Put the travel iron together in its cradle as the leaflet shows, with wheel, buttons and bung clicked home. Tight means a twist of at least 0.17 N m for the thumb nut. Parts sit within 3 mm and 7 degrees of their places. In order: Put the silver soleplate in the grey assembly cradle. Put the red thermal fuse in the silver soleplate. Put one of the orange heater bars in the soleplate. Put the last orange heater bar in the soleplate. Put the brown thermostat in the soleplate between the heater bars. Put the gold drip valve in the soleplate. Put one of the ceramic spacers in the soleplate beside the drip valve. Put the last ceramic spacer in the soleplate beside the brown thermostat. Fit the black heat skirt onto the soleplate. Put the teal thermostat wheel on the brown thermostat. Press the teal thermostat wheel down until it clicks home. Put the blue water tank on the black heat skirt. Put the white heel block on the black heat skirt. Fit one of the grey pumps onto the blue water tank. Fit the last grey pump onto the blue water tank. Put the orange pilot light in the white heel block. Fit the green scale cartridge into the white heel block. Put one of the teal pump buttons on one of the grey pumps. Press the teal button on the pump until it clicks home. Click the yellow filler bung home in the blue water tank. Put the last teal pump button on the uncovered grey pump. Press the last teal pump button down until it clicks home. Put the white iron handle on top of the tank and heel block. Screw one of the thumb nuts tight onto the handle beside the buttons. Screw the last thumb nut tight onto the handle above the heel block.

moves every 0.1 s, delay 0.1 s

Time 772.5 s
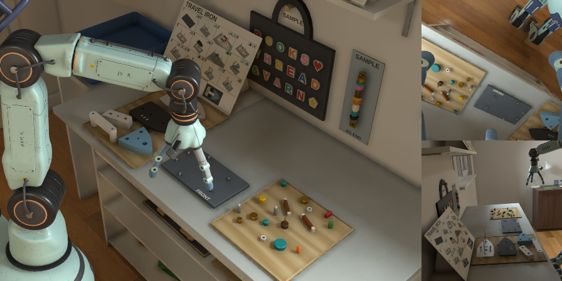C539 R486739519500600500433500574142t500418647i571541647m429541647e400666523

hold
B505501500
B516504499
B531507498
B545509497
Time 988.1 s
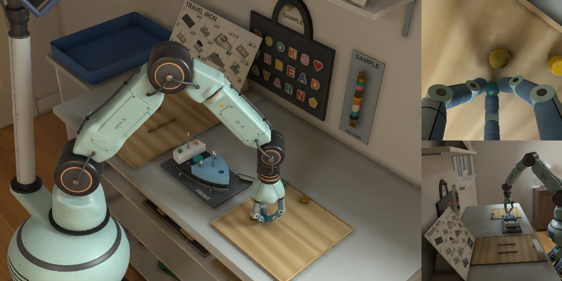C539 R540806549501600500575499566014t500485646i514508646m489507646e473686553

R474471538501500501500
R470473543i492495495m507496496
R470473545t500506497i491494495m508495496
R469473546t500507496i490494494m509495495
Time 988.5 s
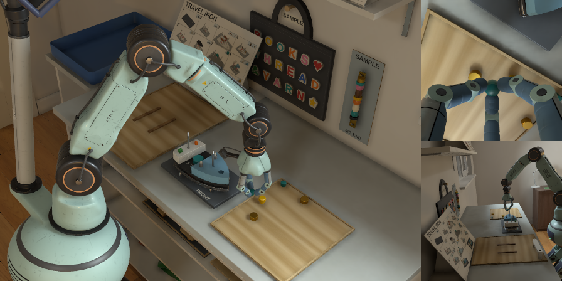C539 R529793566501600500575499566013t500485646i514508646m489507646e458677558

R470474546t500508496
R469473547
R469473546i490494495
R472480542
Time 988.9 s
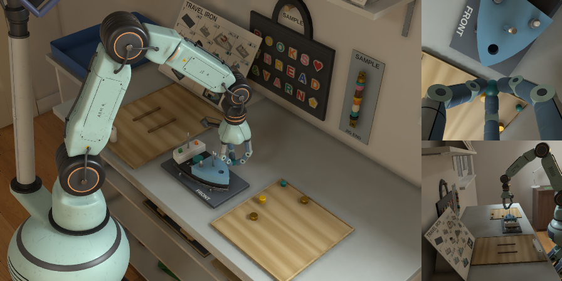C539 R516782586501600500575499566013t500485646i514508646m489506646e445672561

R476493536
R484510526
R492525514501500501500
R496528506t500506498i492495496m508496496
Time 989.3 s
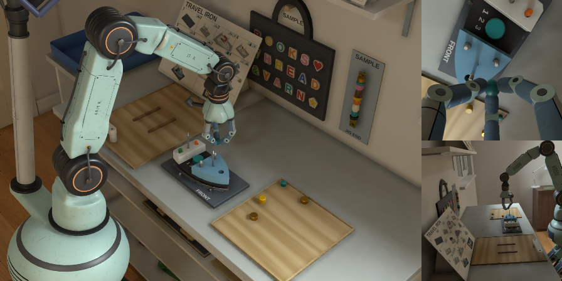C539 R507781600500600500575499566013t500485646i514508646m489506646e444672563

R499521501t500505498i493496497m506497497
R499512500
hold
R500501500i493495496
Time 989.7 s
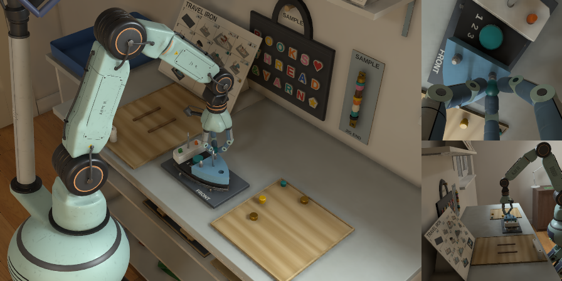C539 R506789600500600501575500566013t500485646i514508646m489507646e447674565

hold
hold
R501501500
R501503500
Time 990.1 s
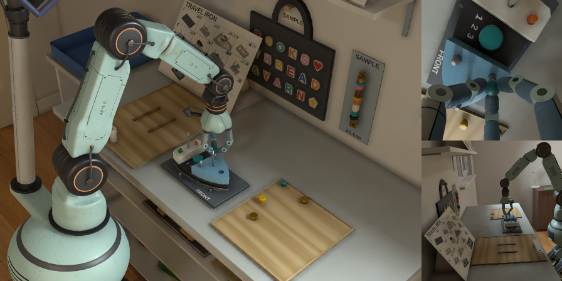C539 R506790600500600501575499566013t500485646i514508646m489507646e447674565

R501504500500500501500
R500504500
R500503500
R500503500
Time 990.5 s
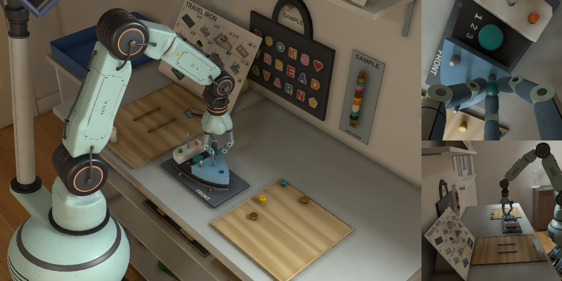C539 R507791600499600501575500566013t500485646i514508646m489507646e448674566

R500503500
R500503500
R500503500
hold
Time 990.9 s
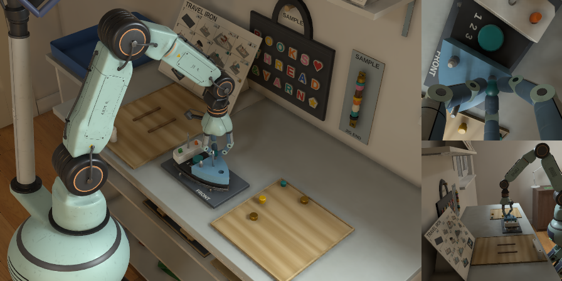C539 R507793600499600501575500566013t500485646i514508646m489507646e449675566

R500500500
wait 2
Rt500503499i496498499m503498499
Rt500499500i499500500m501500500
Rt500498500i502501500m498501500
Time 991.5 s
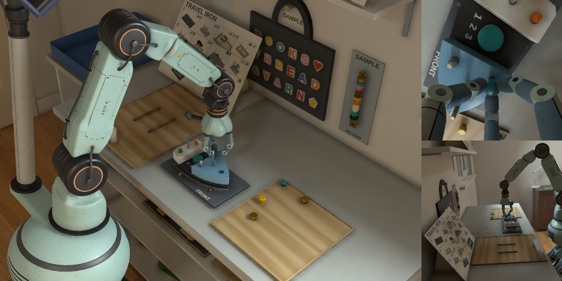C539 R506793600499600501575500566014t500485646i515508646m489507646e449675566

Rt500497500i502501500m498501500
hold
hold
R500498500i499500500m497502500
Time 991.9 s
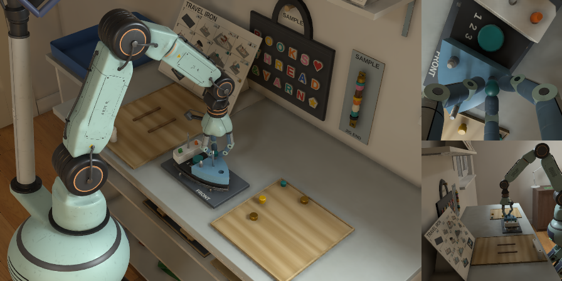C539 R507793600499600501575500566019t500482647i517509647m487508646e449675566

R500494500i499500500
R500492500i500501500
R500491500
R500493500t500499500
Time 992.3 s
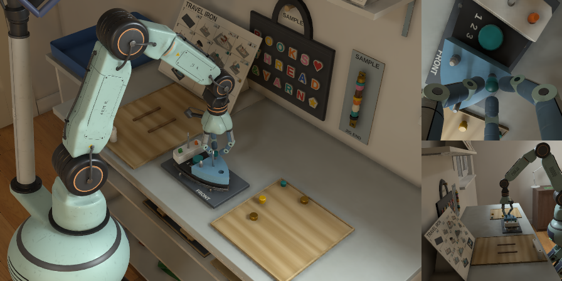C539 R507789600499600501575500566021t500482647i516510647m484509646e448674565

hold
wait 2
Rt500505500i496497500m504498500
hold
Rt500505500i496497500m504498500
